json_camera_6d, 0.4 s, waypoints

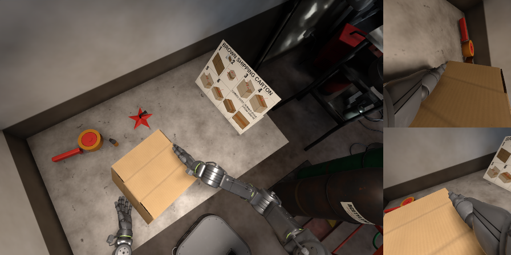R -81 154 850, -81 37 46, -7 -83 55, 23, tips 46 87 62, 23 120 81, 4 125 90, -12 119 85, -32 100 75. L -270 329 899, 43 -87 24, 65 12 -75, 25, tips 47 -87 63, 22 -121 82, 4 -129 86, -17 -119 85, -36 -99 75. Base. Camera 1821, 8 -34 -94
{"right": {"position": [-0.081, 0.154, 0.850], "rotation": [-0.586, -0.416, -0.695, -0.067, -0.830, 0.554], "gripper": 0.023, "thumb": [0.046, 0.087, 0.062], "index": [0.023, 0.120, 0.081], "middle": [0.004, 0.125, 0.090], "ring": [-0.012, 0.119, 0.085], "little": [-0.032, 0.100, 0.075]}, "left": {"position": [-0.270, 0.329, 0.899], "rotation": [-0.621, -0.481, -0.619, 0.654, 0.116, -0.747], "gripper": 0.025, "thumb": [0.047, -0.087, 0.063], "index": [0.022, -0.121, 0.082], "middle": [0.004, -0.129, 0.086], "ring": [-0.017, -0.119, 0.085], "little": [-0.036, -0.099, 0.075]}, "base": [0.000, 0.000, 0.000]}

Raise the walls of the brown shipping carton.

{"right": {"position": [-0.106, 0.190, 0.855], "rotation": [-0.641, -0.236, -0.730, -0.145, -0.897, 0.418], "gripper": 0.024, "thumb": [0.046, 0.087, 0.062], "index": [0.023, 0.120, 0.081], "middle": [0.003, 0.129, 0.084], "ring": [-0.015, 0.119, 0.085], "little": [-0.034, 0.102, 0.073]}, "left": {"position": [-0.263, 0.324, 0.902], "rotation": [-0.720, -0.395, -0.571, 0.545, 0.188, -0.817], "gripper": 0.024, "thumb": [0.047, -0.088, 0.063], "index": [0.023, -0.121, 0.081], "middle": [0.004, -0.128, 0.086], "ring": [-0.021, -0.119, 0.084], "little": [-0.040, -0.102, 0.071]}, "base": [0.000, 0.000, 0.000]}
